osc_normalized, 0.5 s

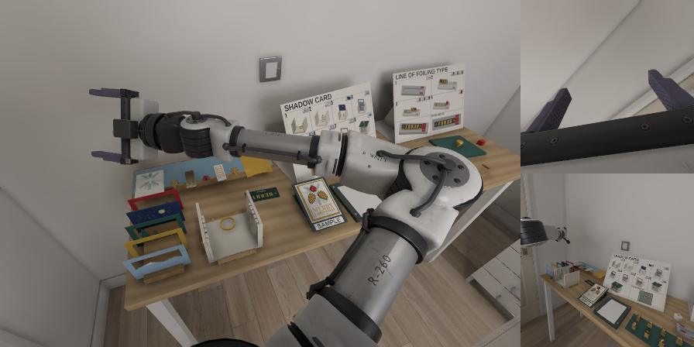R 755 114 380, 60 80 -4, -44 29 -85, 110. Camera 247 -31 626, 69 -28 -67, -37 -93 0

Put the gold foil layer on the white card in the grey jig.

[-0.065, -0.083, -0.112, -0.071, -0.021, 0.112, -1.00]
